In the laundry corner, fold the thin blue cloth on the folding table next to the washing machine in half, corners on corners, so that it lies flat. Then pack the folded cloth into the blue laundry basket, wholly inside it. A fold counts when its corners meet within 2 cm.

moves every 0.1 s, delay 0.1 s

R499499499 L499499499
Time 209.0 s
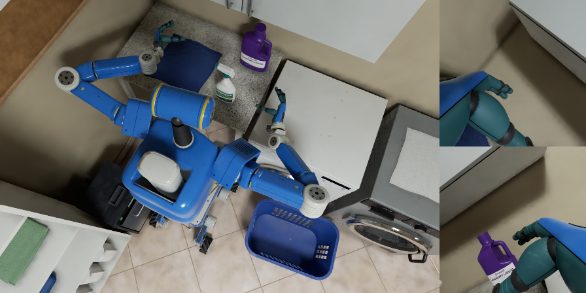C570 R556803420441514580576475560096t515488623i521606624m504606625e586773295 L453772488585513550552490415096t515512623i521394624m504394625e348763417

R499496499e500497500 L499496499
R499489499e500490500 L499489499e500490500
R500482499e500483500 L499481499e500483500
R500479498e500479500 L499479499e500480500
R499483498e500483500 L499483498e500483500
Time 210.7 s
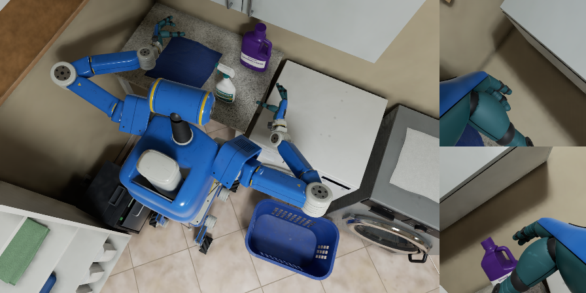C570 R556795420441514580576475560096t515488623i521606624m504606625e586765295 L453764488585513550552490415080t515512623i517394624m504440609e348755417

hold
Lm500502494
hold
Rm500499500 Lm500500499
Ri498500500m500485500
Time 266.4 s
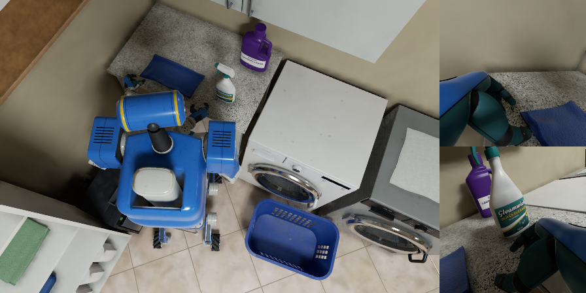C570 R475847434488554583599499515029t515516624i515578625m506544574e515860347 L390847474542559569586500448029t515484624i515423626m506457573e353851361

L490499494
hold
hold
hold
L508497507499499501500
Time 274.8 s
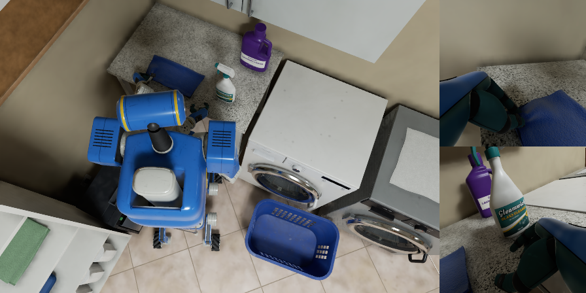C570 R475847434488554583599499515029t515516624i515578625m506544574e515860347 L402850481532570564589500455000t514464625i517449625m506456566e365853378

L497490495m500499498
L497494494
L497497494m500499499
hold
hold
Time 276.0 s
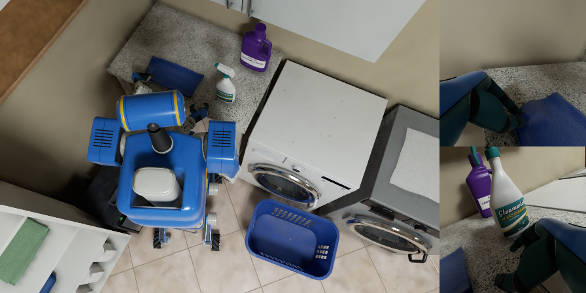C570 R475847434488554583599499515029t515516624i515578625m506544574e515860347 L401849481532570564589500455000t514464625i517449625m506455563e363852378

L501508501
L501505500
L501503499
hold
hold
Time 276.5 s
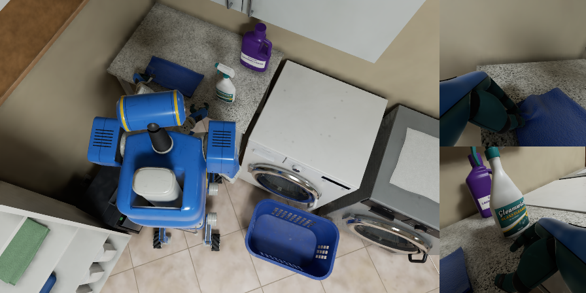C570 R475847434488554583599499515029t515516624i515578625m506544574e515860347 L402852481532570564589500455000t514464625i517449625m506455563e364853377

hold
Lt506462480i507535478m500500501
Lt503481492i502514493m500501505
Lt502505498i499486500m500501509
Lt501515500i498479500m500499507
Lt501516500i499478499m500500502
L500499500t500515500i500482499m500500502
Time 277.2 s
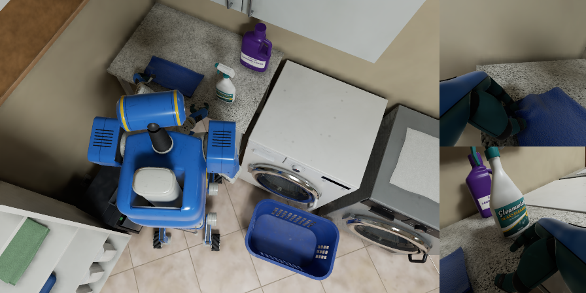C570 R475847434488554583599499515029t515516624i515578625m506544574e515860347 L402853481532570564589500455012t516472624i515434625m506455571e364853377

Lt500510499i500489499m500500502
Lm500501503
Lt499498500i500499500
Lt500479497i501517498m500501499
Lt502465491i503532493m500500497
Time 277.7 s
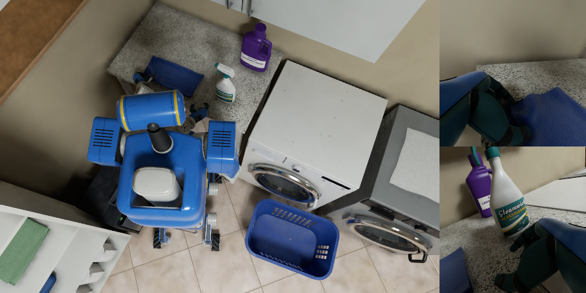C570 R475847434488554583599499515029t515516624i515578625m506544574e515860347 L402853482532570564589500455027t516481624i515422624m506457574e364853377

Lt504461485i505536488m500500497
Lt502476490i503522492m500500497
Lt501485495i502513496m500500497
Lt501491498i502507499m500500497
Lt500495500i501504500m500500497
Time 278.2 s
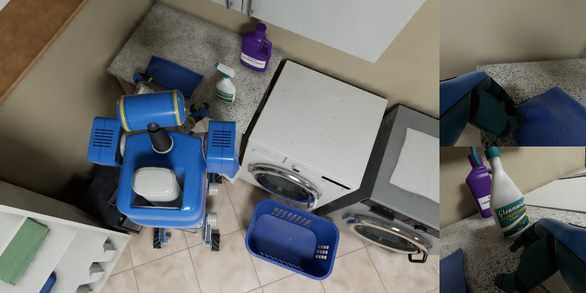C570 R475847434488554583599499515029t515516624i515578625m506544574e515860347 L402853482532570564589500455000t516460621i516440622m506457568e364853377

L500497498t500497500i501503500
L496492494t499503501i499499500m500500501
L490486490501500500500t499515502i499490501m500501503
L481486486504502498500t499522502i499485501m500500507e480497481
L473490483508504496500t499519501i499486501e471495466
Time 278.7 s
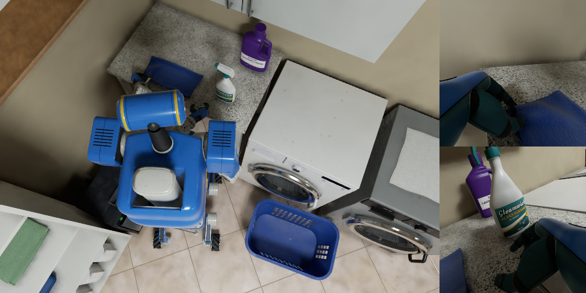C570 R475847434488554583599499515029t515516624i515578625m506544574e515860347 L399849479533569565589500455009t516469624i516433624m506457569e363852376

L470495482510505494500m500499504e470494457
L472497483510505494500i500497500e474492457
L478498487508504496500e481492465
L485498491506503497500e487493475
L492498495
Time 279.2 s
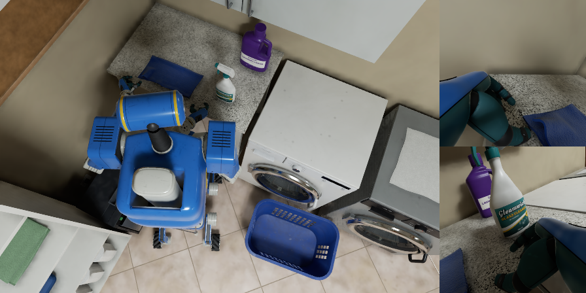C570 R474847434488554583599499515029t515516624i515578625m506544574e515860347 L386847472543556571585500448030t515484624i515422625m506456574e350849357

hold
hold
hold
L507497504501501505500
L513494510502503510500
L517493514503503513500
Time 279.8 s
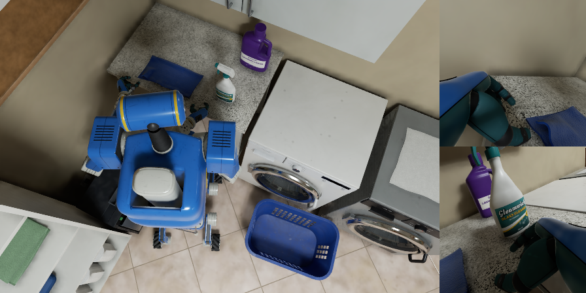C570 R474847434488554583599499515029t515516624i515578625m506544574e514860348 L385847472543555572585502447030t515484624i515422625m506456574e348848354

L517494514503503514500
L517494514503504514500
L517494513502504513500e501497523
L516497513502503510500
L515500514501501506500
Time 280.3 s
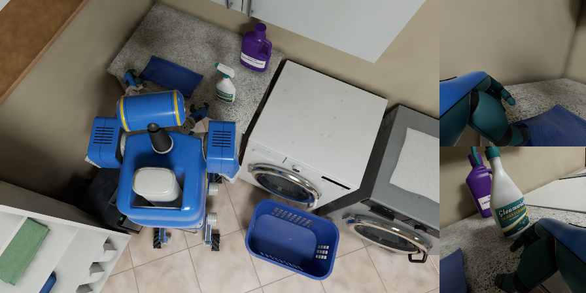C570 R475847434488554583599499515029t515516624i515578625m506544574e514860348 L393845480534561572578524442030t515484624i515422625m506456574e350849366

L514503515
L513505514
L505508510
L496510506
L487507502
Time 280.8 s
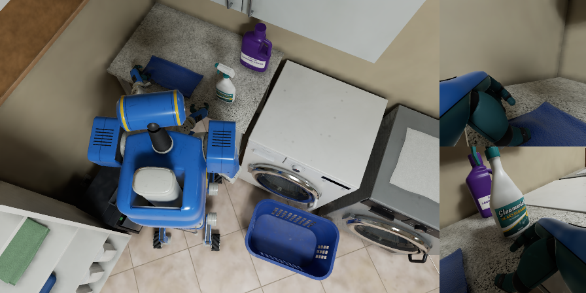C570 R475847434488554583599499515029t515516624i515578625m506544574e515860347 L399848487531562572576529442030t515484624i515422625m506456574e355850373

L482503500e486494494
L479500499
L478498499
L480495498
L483492496
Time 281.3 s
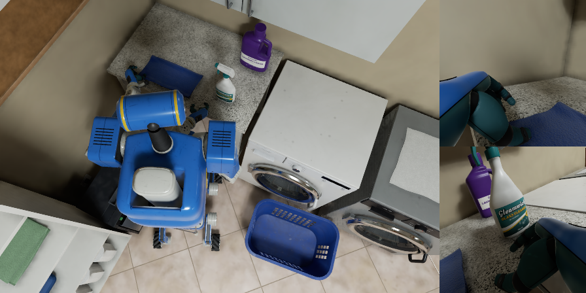C570 R475847434488554583599499515029t515516624i515578625m506544574e515860347 L390850488532562572576529442030t515484624i515422625m506456574e350847370

L488490491500500498500
L493490487500499496500
L497492483499498492500e495499487
L499497480498497488500e499502484
L500499478498496487500e502504481
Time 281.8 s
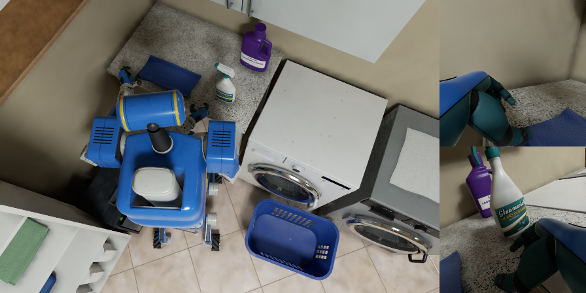C570 R474847434488554583599499515029t515516624i515578625m506544574e515860347 L384846483535561572578524442030t515484624i515422625m506456574e345845365

L501501478497496487500
L502501478497497487500
L502501479498497488500
L501500486499498492500
hold
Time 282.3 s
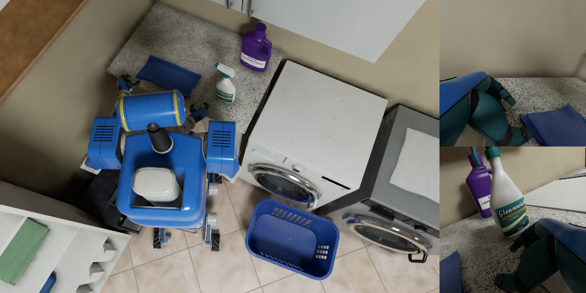C570 R474847434488554583599499515029t515516624i515578625m506544574e514860347 L385847472544554572585501447030t515484624i515422625m506456574e348848353

hold
hold
hold
R496498507499500500500 L505498504499501502500
R490497516497500500500 L510497511497501503500
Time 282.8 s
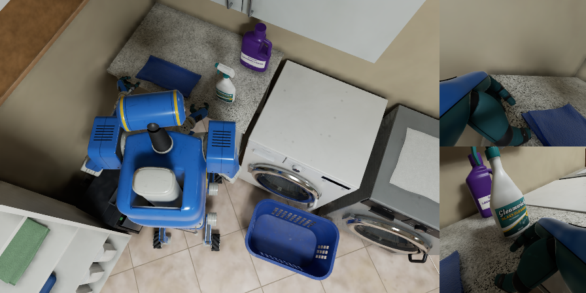C570 R474847434488554583599499515029t515516624i515578625m506544574e514860348 L385847471545554572585499447030t515484624i515422625m506456574e348848353

R484497526495500500500 L514496518496502503500
R481497530494500499500 L516496521495503504500e501497535
R479496532493500499500 L517496522494504504500
R479495532493500499500e472493537 L517495521494504504500
R480496532493499500500e481490544 L518495521494504504500
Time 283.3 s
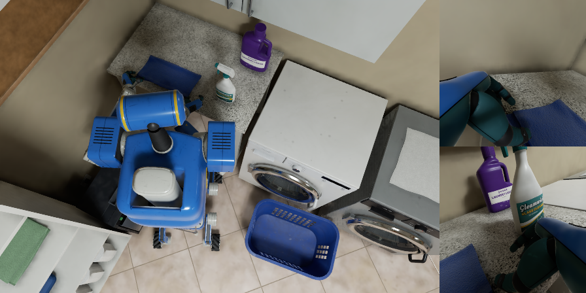C570 R466846447489561578599499514029t515516624i515578625m506544574e501860360 L391847480544561565583501444030t515484624i515422625m506456574e349847368

R482498531493499500500e490487548 L518497522494503505500
R486502528494500500500e497487542 L517502520495503504500
R491506523e502489531 L514506517
R498510515499500500500e505495515 L509510511
R502511508 L505510506
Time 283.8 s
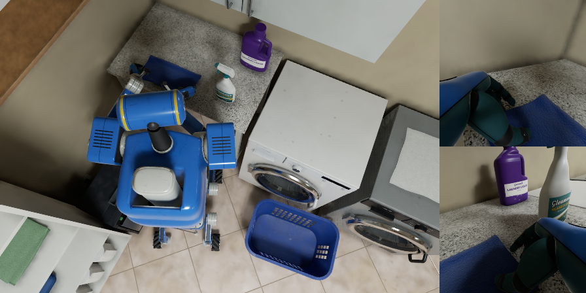C570 R457848462490570571599500514029t515516624i515578625m506544574e496854381 L399848491543570557579500439030t515484624i515422625m506456574e353845384

R504510503 L503509503
R503507502 L503507502
R502504501 L502504501
hold
hold
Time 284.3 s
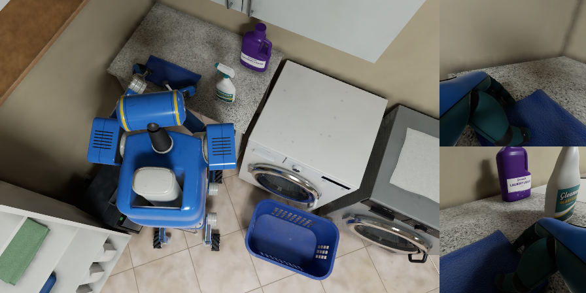C570 R458853465490570571599500514029t515516624i515578625m506544574e497854381 L401852493544569557579500439030t515484624i515422625m506456574e355846384

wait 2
Li500501501
Ri499500500 L501500500t500500501
R501500500 L501501500
R501501500t498500501
L501502500
Ri500501500
Li499499499
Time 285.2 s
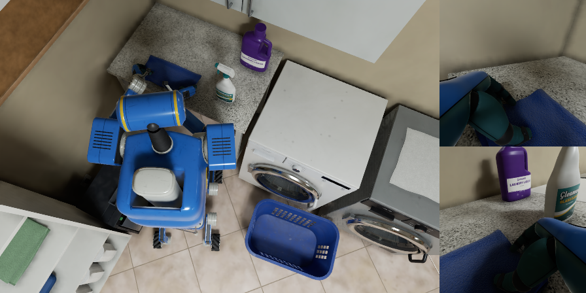C570 R458853465490569571599500515029t516516625i515577625m506544574e498854381 L401853493544569558579500439029t516484625i515423626m506456574e356846384

hold
Lt498499499
Rt498499499
Rt499506499i500496500 Lt499494499i500504500
R500501500 L501502499t499495500
R499501500i500495500 L502502498i500504500
R498501500t499505500i500495500 L503502498t499496500i500504500
R498501500 L503502498t499496500i500504500
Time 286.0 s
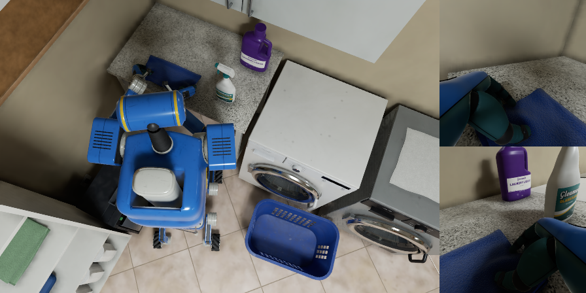C570 R458853465490569571599500514024t516520624i516574625m506544574e497854381 L401853493544569558579500439024t517481625i515425625m506456574e356846384

R499502500t499504500i500495500 L503503498t499496500i500504500
R499502500t499505500i500495500 Lt499496500i500504500
R498501500i499495500 L503503499499500501500t498496500i499504500
R498501500t498505500i499495500 L503503499t498495500i499504500
R499502500t498505500i499494500 L503503499t498495500i500505500
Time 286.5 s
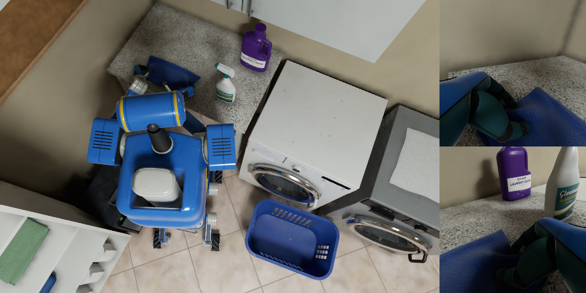C570 R456853465490569571599500514016t517525625i515568626m506544574e496854381 L402853492543569558579501439018t517476625i515429625m506456574e356847384

R499502500t498506500i500494500 L503503499t498495500i500505500
R498502500t498506499i500493499 L503503499t498494500i500506500
Rt498507499i500493499 L502503499t498494500i500506500
R499502500t498507499i500494500 L502503499t498494499i500506499
R499502500i500495500 L503503499t498493499i500507499
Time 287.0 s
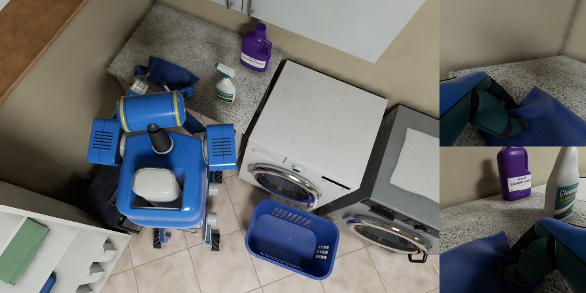C570 R456853465490569571599500514007t517530625i516559625m506544574e495854381 L403853492543569557579501439010t517471625i516435626m506456574e357847384

R499502500t498506500i501494500 L502503499t498493499i500506500
Rt498506499i501493499
Rt498507499i501493499 Lt498499499i500506500
Rt498511497i501491497 Li501507499
Rt500526490i504476489m500500498 Li501508499
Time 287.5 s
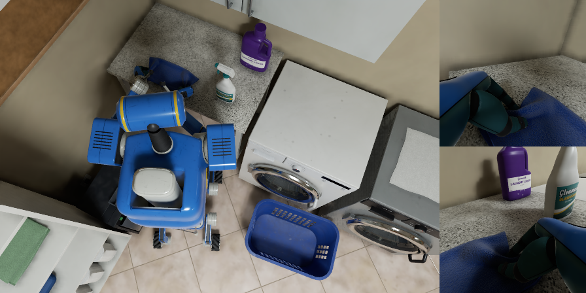C570 R455853465490569571599500514002t517533625i516555626m506544574e495854381 L403853491543569558579501439004t517468625i516441626m506456574e357847383

Rt503539481i508464479m500500497 Lt498492498i501508497
R501501500t503542477i508461475m500500497 Lt500476492i504522490m500500498
Ri508462475m500500497 Lt502462483i507533480m500500497
Rm500500497 Lt503459479i508536477m500500497
Rm500500497 Lm500500497
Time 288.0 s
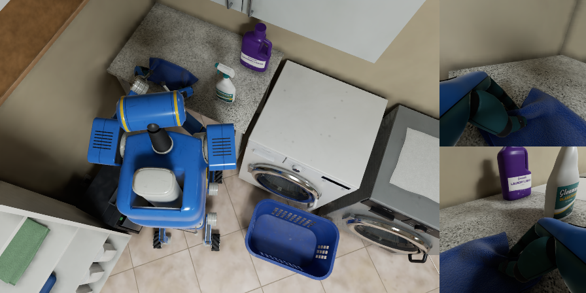C570 R455853465489569571599500515000t518535625i517552625m506544570e495854381 L404853491543569557579501439000t518466624i516447625m506456572e357847383

Rt503542477i508462475m500500497 Lm500500497
Rm500500497 Li508536477m500500497
Rm500500497 Lt503460479i508537477m500500497
Rm500500497 Lm500500497
Rm500501498 Lm500500497
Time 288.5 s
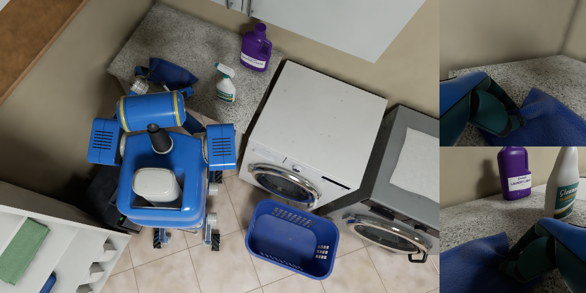C570 R455853465489569571599500515000t518535625i517552625m507544565e495854381 L403853491543570557579501439000t518465624i517447625m507456567e357847383

Rm500501498 Li508538476m500500497
R501500500 L500501500t503459478
R501491500e503497508 L500492499m500499498
R502479500e502494514 L501481498
R502465500e498491519 L500465496
R502456498e487492512 L500456493
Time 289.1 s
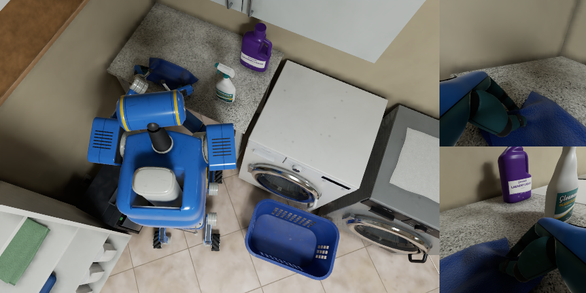C570 R455848465490570571599500514000t518535625i517552625m507545563e496853384 L403849491543570557579500439000t518466624i517447625m507455563e357847384

R503457497501498500500e485494506 L500457487501497500500
R504465497502497500500e491497502 L501464481502493499500
R506476498503495501500e504499503 L502475476503488498500
R508484498504493501500e514501502 L502483474504485498500
R509489498505492501500e519503499 L502488471504483498500
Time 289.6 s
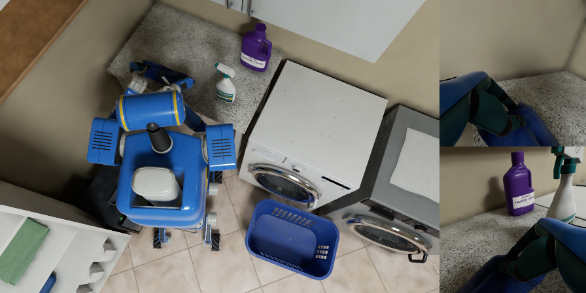C570 R457831464485568572598500520000t518535625i517552625m507545563e492850388 L403831483537567564586501449000t517465624i517447626m507455563e358845389

R508490497505492501500e518504496 L502490470504482498500
R507490496505492501500e516504496 L502491470504483498500t504459478
R506491497504492501500 L501491472504484498500e521510497
R505493498503494501500 L501493477503486499500i509539475e523510496
R505494498503495501500 L501495483502489499500e521508496
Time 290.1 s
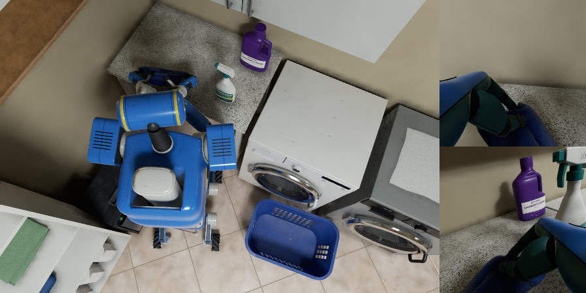C570 R459826464474562574594500534000t518535625i517552625m507545563e500852387 L402827469519561577597500476000t516465624i516446626m507455563e366850387

L501496490e513505497
hold
L500499499500499500500
hold
hold
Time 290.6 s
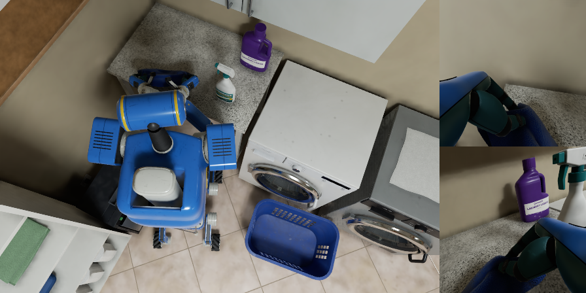C570 R460825463471560574593500537000t518535625i517552625m507545563e503853386 L402826466514560579599499484000t516465624i516446626m507455563e372852385

hold
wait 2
B499500500
B494499499
B487498498
B481498498
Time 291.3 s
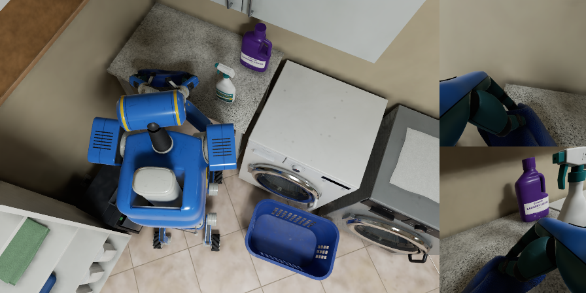C570 R460826463471560574593500537000t518535625i517552625m507545563e503853384 L402826465514560579599499484000t516465624i516446626m507455563e373852385

B474497497
B467496496
B461496495
B454496494
B449495493
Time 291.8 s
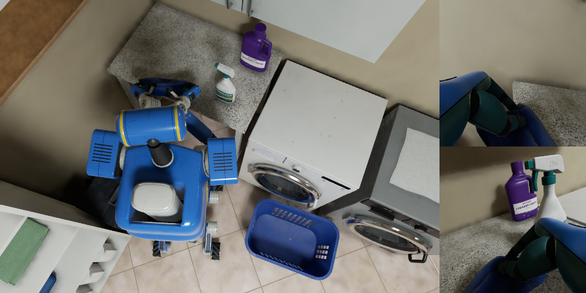C570 R463826447472560575594500535000t518535625i517552625m507545563e505853368 L405826450515560578598499482000t516465624i516446626m507455563e374852370

B445494493
B441493493
B436493492
B434493491
B431493491
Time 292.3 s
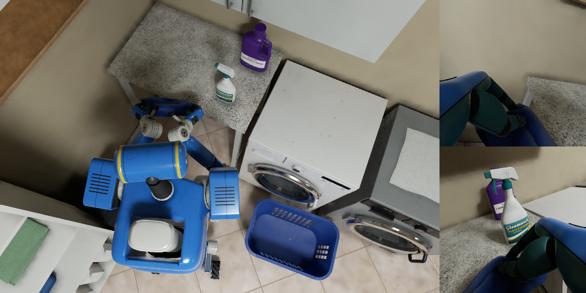C570 R468825416474560576594500533000t518535625i517552625m507545563e507853336 L410826420517560578598499480000t516465624i516446626m507455563e377852341

B430493491
B427492491
B427492491
B429492491
B429493490
